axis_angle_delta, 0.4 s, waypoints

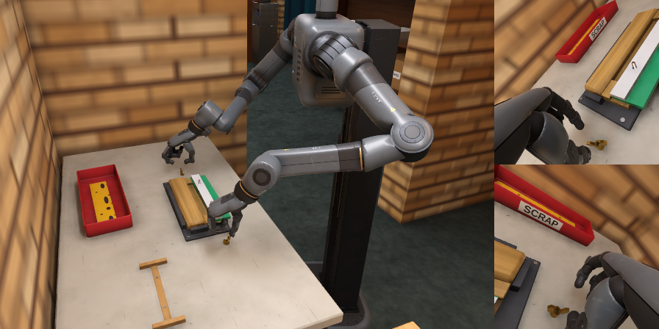R 537 -3 40, 6 4 -100, 100 4 6, 20, tips 18 21 108, 26 71 109, 6 44 75, -13 41 66. L 358 417 50, 0 0 -100, -100 5 0, 13, tips 17 -26 124, 25 -67 125, 6 -44 75, -13 -41 67. Base. Camera 311 1267 696, -2 -89 -46, -100 2 0

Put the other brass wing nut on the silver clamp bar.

right position: 0.0 0.0 -0.5; rotation: -0.35 -0.93 0.10 0.1; gripper: 2.0; thumb: 0.0 0.0 0.0; index: 0.0 0.0 0.0; middle: 0.0 0.0 -0.1; ring: 0.0 0.0 0.0
left position: 0.0 0.0 0.0; gripper: 1.3; thumb: 0.0 0.0 0.0; index: 0.0 0.0 0.0; middle: 0.0 0.0 -0.1; ring: 0.0 0.0 0.0
base: 0.0 0.0 0.0
